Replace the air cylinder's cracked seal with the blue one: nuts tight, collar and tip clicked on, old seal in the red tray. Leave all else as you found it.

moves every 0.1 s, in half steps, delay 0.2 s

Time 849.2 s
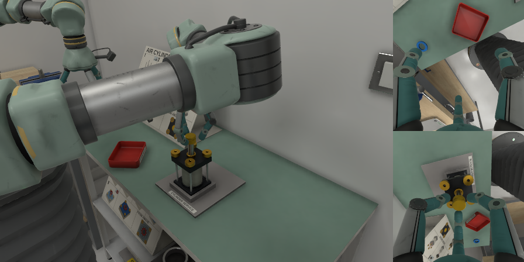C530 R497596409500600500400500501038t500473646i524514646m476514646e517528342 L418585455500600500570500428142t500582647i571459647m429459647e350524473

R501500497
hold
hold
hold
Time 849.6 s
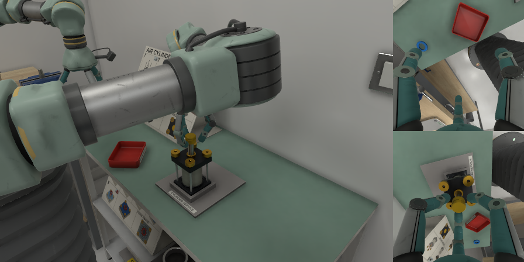C530 R497596409500600500400500501038t500473646i524514646m476514646e517529342 L418585455500600500570500428142t500582647i571459647m429459647e350524473

Rt500504500i497498500m503498500
Rt500505500i496498500m504498500
Ri496498500
Rt500505500i496498500m504498500
Rt500505500i496498500m504498500
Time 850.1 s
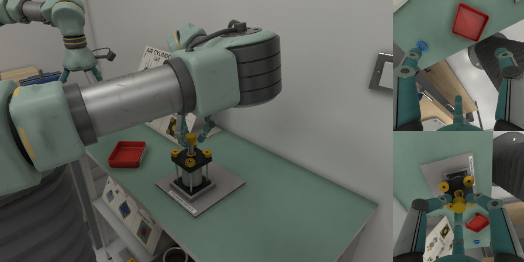C530 R497597409500600500400500501030t500478646i520512646m479512646e517529342 L418585455500600500570500428142t500582647i571459647m429459647e350524473

Rt500505500i496498500m504498500
Rt500499500i498499500m499500500
Rt500509496i488493494m512493494
Rt500519490i477486485m524486485
Rt500520489i476486484m526485484
R499494498t500517491i478488487m523487486
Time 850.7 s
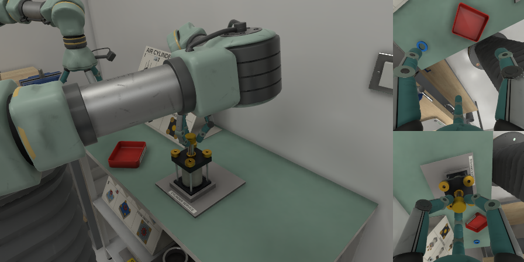C530 R497597409500600500400500501023t500482646i517510646m482510646e517529342 L418585455500600500570500428142t500582647i571459647m429459647e350524473

R498486496
R498476496
R498466496t500518491i477487485m524487485
R498462496t500520489i474485482m527485482
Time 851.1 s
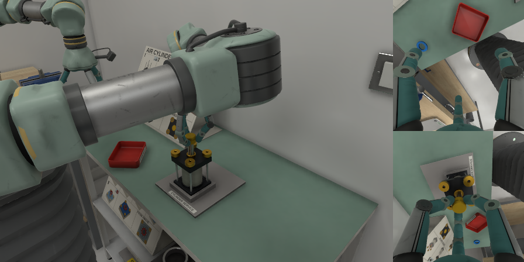C530 R497596409500600500400500501022t500483646i517510646m482510646e517528342 L418585455500600500570500428142t500582647i571459647m429459647e350524473

R499464498t500523487i471484479m530483479
R499470498t500524486i470484478m531482478
R499478498
R499482498t500523486
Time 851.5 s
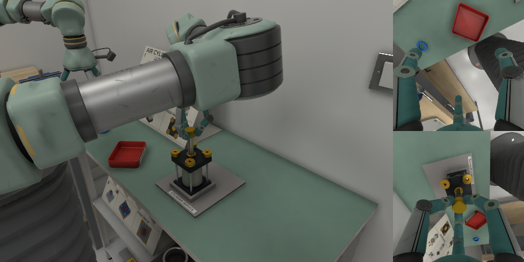C530 R497591409500600500400500501021t500483646i517509646m483510646e517525341 L418585455500600500570500428142t500582647i571459647m429459647e350524473

R499478498
R498476496
R498476496
R498484496
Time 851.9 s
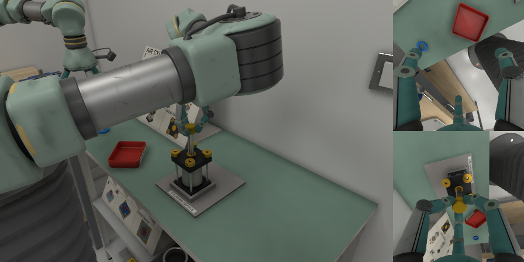C530 R497588410500600500400500501021t500484645i517509646m483510646e517523341 L418585455500600500570500428142t500582647i571459647m429459647e350524473

R499490498
R501494497
R501498497t500520489i472486481m528483480
Rt500515492i477490487m523486486
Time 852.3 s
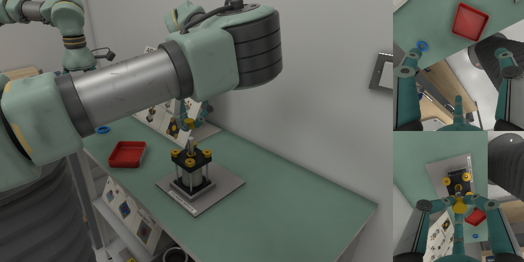C530 R497586409500600500400500501021t500484645i517509646m483511646e516522341 L417585455500600500570500429142t500582647i571459647m429459647e350524473

hold
hold
R492498489500502500500m523487486
R484498482500504500500
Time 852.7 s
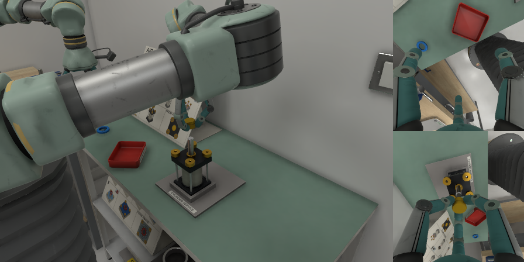C530 R497586409500600500400500501021t500483645i516510646m482510646e516522341 L418585455500600500570500428142t500582647i571459647m429459647e350524473

R468498469500506500500
R459498461500508500500
R452500455500510500500
R451506453500512500500
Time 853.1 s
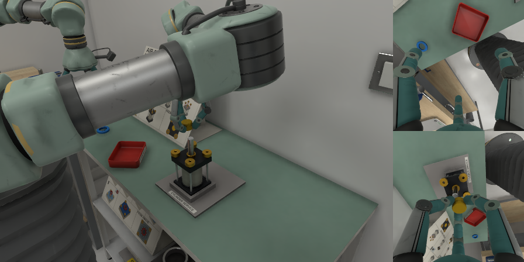C530 R494586406500600500400500503021t500483645i516510646m482509646e517522339 L418585455500600500570500428142t500582647i571459647m429459647e350524473

R458522459501514502500
R467538468499514503500i479487487m524489486
R477552478498512501500
R484560483498512501500
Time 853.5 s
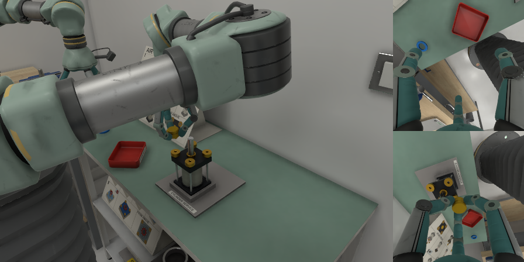C530 R486588399500600500401500511021t500483645i516510646m482509646e519525336 L417585455500600500570500429142t500582647i571459647m429459647e350524473

R488568486500512500500
R488574486500514500500i477490487
R488580486500514500500
R488582486500514500500
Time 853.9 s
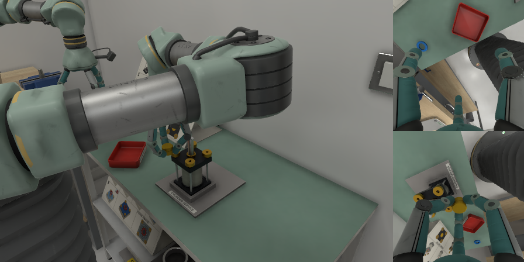C530 R483600396500600500402500519021t500483645i517509646m483511646e520534336 L418585455500600500570500428142t500582647i571459647m429459647e350524473

R489576488502512499500
R491564491502510499500
R491556491502510499500
R494552492500508500500
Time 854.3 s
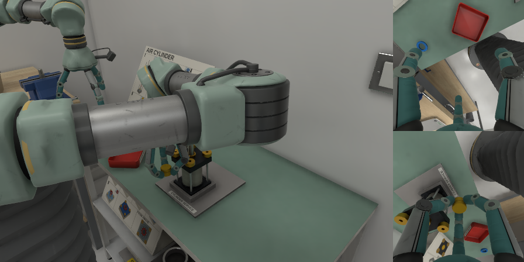C530 R481614394500600500404500527021t500483645i517509646m483511646e520544336 L418585455500600500570500428142t500582647i571459647m429459647e350524473

R494550492500508500500
R494550492500508500500
R494550492502508499500e493532504
R495552494m523486486
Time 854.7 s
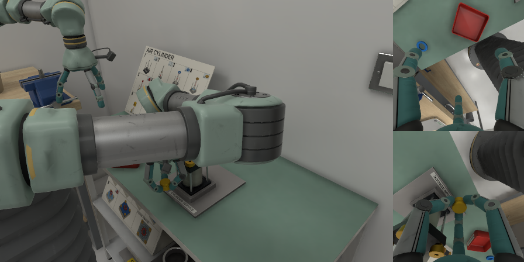C530 R480624393500600500405500532021t500483645i517509646m483511646e519551336 L418585455500600500570500428142t500582647i571459647m429459647e350524473

R497548495
R498544496500502500500
R498534496
R499524498
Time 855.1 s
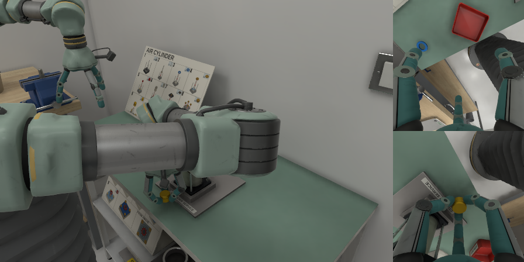C530 R479633393500600500406500535021t500483645i517509646m482510646e518556336 L418585455500600500570500428142t500582647i571459647m429459647e350524473

hold
hold
R501502497t500518491i474488484m526486484
Rt500520489i471487481m529484481
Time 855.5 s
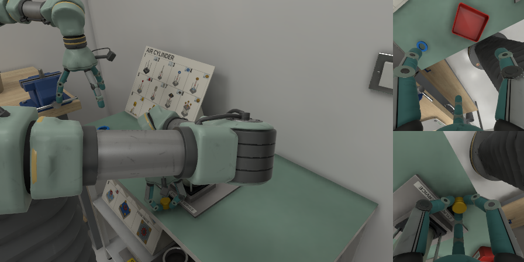C530 R479637393500600500406500535021t500483645i517510646m482510646e517559337 L418585455500600500570500428142t500582647i571459647m429459647e350524473

Rt500523487i469485477m531483477
Rt500518491i475488485m525486485
R501500497t500506497i491496496m509495496
Rt500499500i501500500m499500500
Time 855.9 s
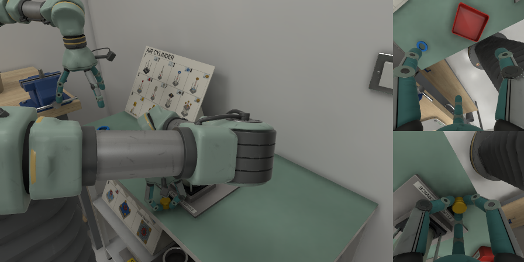C530 R479637393500600500406500535021t500483645i516509646m483510646e517559336 L417585455500600500570500428142t500582647i571459647m429459647e350524473

R501498497t500498500i502501500m498501500
R501496497t500497500i502502500m497502500
R501486497t500496500i503502500m497502500
R499474498t500493500i505503500m495503500
R499456498500498500500t500495501i504502501m497502501
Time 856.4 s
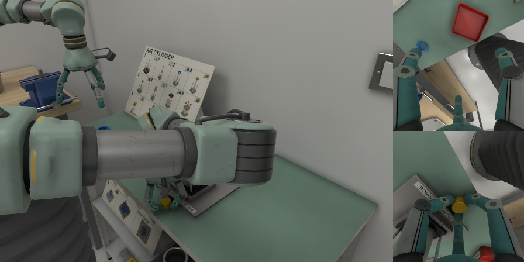C530 R479637393500600500406500535028t500480646i519511646m480511646e517558336 L418585455500600500570500428142t500582647i571459647m429459647e350524473

R501442497
R504432500500494500500t500499501
R507430501500492500500t500499500
R510430502500488500500
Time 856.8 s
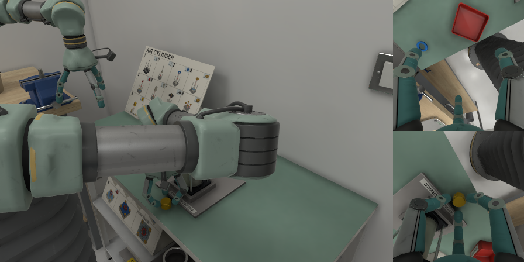C530 R479629393500600500406500534037t500474647i523513647m476514647e519552336 L418585455500600500570500428142t500582647i571459647m429459647e350524473

R512432501500486500500
R514432502500484500500
R515430503500484500500
R518422504500482500500
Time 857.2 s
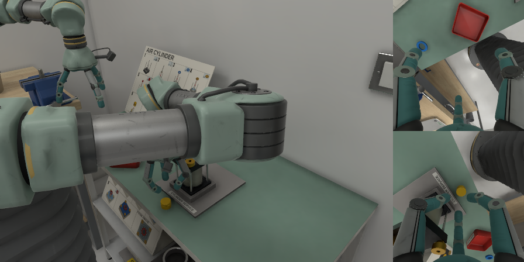C530 R481617393500600500404500527038t500473647i523513647m476514647e520544335 L418585455500600500570500428142t500582647i571459647m429459647e350524473

R519416506500480500500
R522418507500478500500
R526424507500480500500
R534434509501480502500
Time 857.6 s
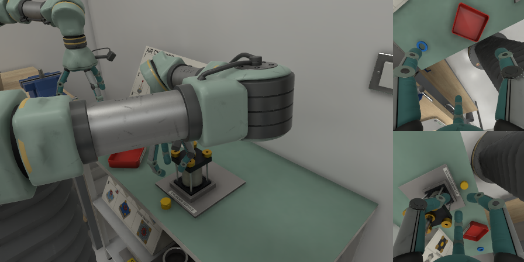C530 R485604395500600500401500516038t500473647i523513647m476514647e520534334 L418585455500600500570500428142t500582647i571459647m429459647e350524473

R540446511500480500500
R542462512500482500500
R538478512500486500500
R529488508500492500500
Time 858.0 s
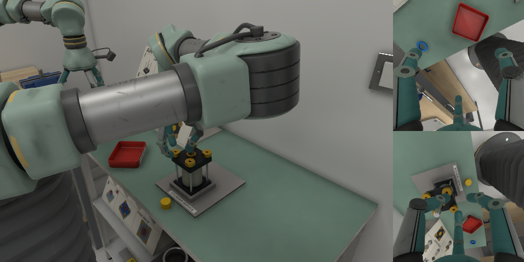C530 R491593397500600500400500504038t500473647i523513647m476514647e520526333 L418585455500600500570500428142t500582647i571459647m429459647e350524473

R518496504500494500500
R510498502
R504498500
hold
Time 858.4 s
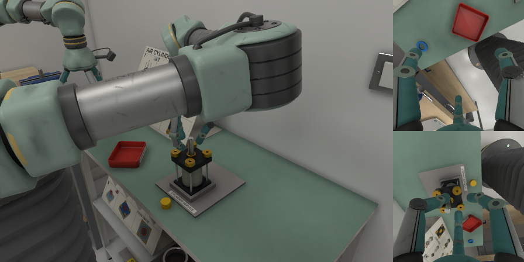C530 R496591399500600500400500498038t500473647i523513647m476514647e520525332 L418585455500600500570500428142t500582647i571459647m429459647e350524473

hold
R501500497500504500500i499500500
R501502497500508500500t500507498i491495497m509495497
R501508497500514500500t500502500i498499500m503499500
